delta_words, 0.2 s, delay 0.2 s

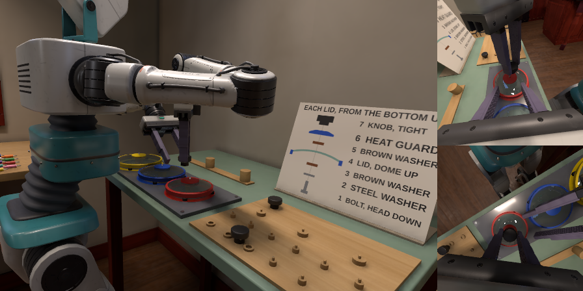R -92 192 793, 1 100 -1, -1 1 100, 38. L -124 214 855, 48 64 -59, -78 0 -63, 60. Base. Camera 308, 1 19 98, 100 -4 0

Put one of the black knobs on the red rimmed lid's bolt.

R right 9 down 11 away 1 tipaway 0 close 10 L right 0 B500500500
